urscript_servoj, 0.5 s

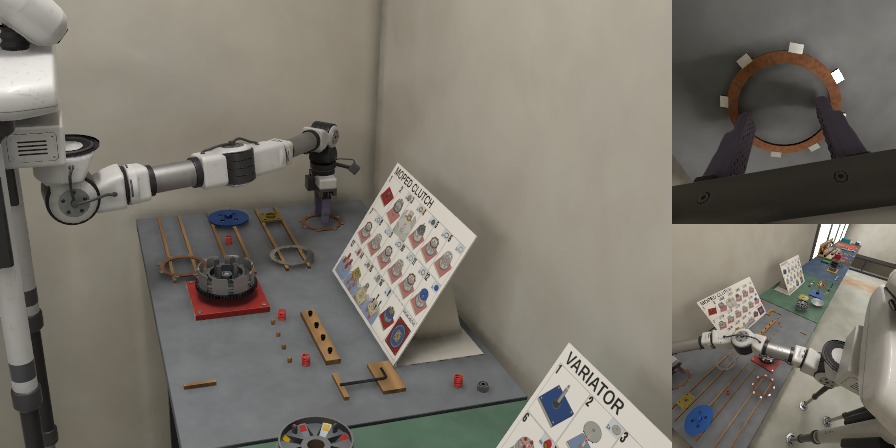R joints -7 92 -99 39 -82 87 46, 870 306 23, 0 -1 -100, -1 -100 1, 58. Torso joints 640. Base. Camera 270 -1681 903, 28 87 -40, 95 -30 3
servoj([-0.1181, 1.6042, -1.7243, 0.6822, -1.4359, 1.5099, 0.8044])
rq_move(121)
set_torso([0.640])
set_base([0.000, 0.000, 0.0000])

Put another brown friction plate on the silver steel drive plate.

servoj([-0.1228, 1.5871, -1.7295, 0.6725, -1.4416, 1.4948, 0.8003])
